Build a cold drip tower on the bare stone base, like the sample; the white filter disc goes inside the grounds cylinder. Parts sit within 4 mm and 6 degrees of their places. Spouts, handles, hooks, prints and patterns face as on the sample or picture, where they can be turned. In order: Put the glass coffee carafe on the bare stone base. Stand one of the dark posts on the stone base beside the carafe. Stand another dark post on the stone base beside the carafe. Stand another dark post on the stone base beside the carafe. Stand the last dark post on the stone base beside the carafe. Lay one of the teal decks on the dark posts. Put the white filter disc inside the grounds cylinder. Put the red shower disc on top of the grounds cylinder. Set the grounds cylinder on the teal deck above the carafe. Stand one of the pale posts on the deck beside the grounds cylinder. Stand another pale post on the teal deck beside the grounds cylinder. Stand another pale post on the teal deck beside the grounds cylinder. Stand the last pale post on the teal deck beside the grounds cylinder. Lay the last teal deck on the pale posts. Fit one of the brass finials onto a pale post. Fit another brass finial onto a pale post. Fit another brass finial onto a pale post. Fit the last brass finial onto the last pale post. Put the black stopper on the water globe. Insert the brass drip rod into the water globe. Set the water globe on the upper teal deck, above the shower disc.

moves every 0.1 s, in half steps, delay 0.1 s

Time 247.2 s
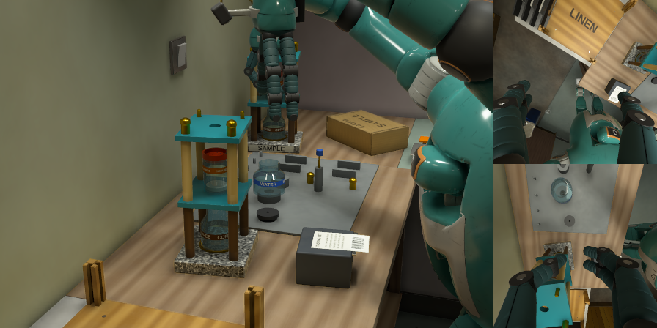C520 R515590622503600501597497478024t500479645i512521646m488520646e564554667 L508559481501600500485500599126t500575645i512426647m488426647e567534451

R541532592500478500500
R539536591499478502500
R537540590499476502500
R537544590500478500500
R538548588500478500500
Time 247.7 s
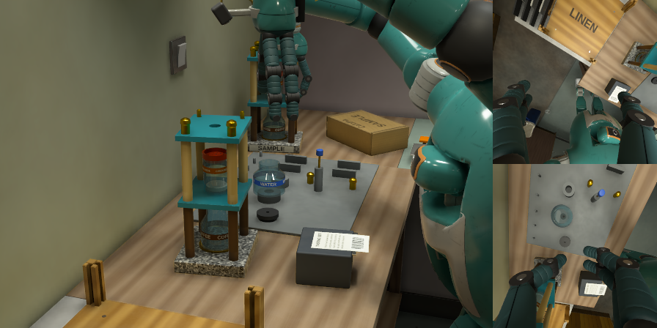C520 R526600647502600501600498499024t500479645i512521646m488520646e587561678 L508559481501600500485500599126t500575645i512426647m488426647e567534451

R538554584500478500500
R535558581499480502500
R531562579499480502500
R531568574501480503500e556516502
R529576569502482501500e548516501
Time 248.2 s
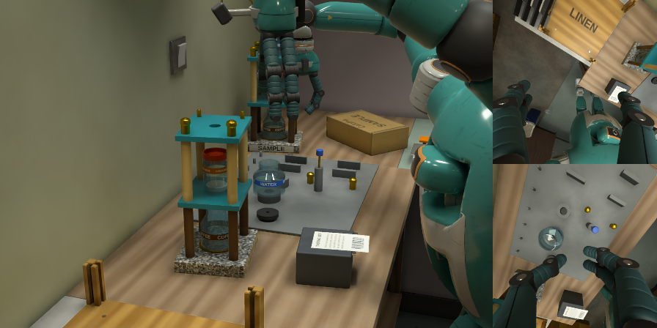C520 R536615669501600500598499518024t500479645i512521646m488520646e607565681 L508559481501600500485500599126t500575645i512426647m488426647e567534451

R526580561499484502500e538510499
R524588556500484500500e528508497
R519592547501486503500e518506499
R516596538499488502500e504504500
R512592527499490502500e495502502
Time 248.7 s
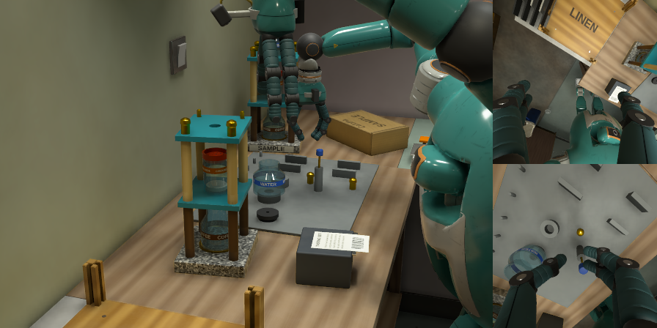C520 R542639684500600500595500532024t500479645i512521646m488520646e616568681 L508559481501600500485501599126t500575645i512426647m488426647e567534451

R507592518500492500500e481504503
R502572510
R501550503502498501500
R500524500
hold
